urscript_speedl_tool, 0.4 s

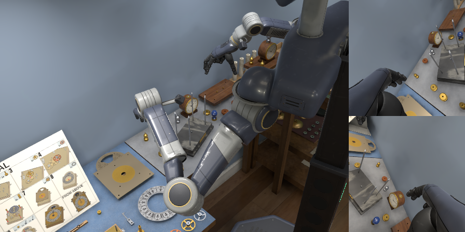R 139 815 1267, 0 100 0, -98 0 20, 96, tips 15 -12 123, 23 106 124, 6 106 125, -11 40 73, -22 37 68. L -132 839 957, 0 100 0, 25 0 -97, 96, tips 15 12 123, 21 -106 124, 4 -106 125, -13 -107 122, -28 -104 102. Base. Camera 1889, -4 63 77, 100 7 0

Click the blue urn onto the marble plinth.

speedl(in_tool([0.001, 0.004, 0.021, 0.00, 0.00, 0.00]), a=5) # right
rq_move(35) # right
set_thumb([0.001, 0.029, 0.002]) # right
set_index([0.003, -0.038, 0.003]) # right
set_middle([0.000, -0.030, 0.000]) # right
set_ring([0.001, 0.000, -0.011]) # right
set_little([-0.001, 0.002, -0.007]) # right
speedl(in_tool([0.000, 0.000, 0.000, 0.00, 0.00, 0.00]), a=5) # left
rq_move(0) # left
set_thumb([0.000, 0.000, 0.000]) # left
set_index([0.000, 0.000, 0.000]) # left
set_middle([0.000, 0.000, 0.000]) # left
set_ring([0.000, 0.000, 0.000]) # left
set_little([0.000, 0.000, 0.000]) # left
set_base([0.000, 0.000, 0.000])
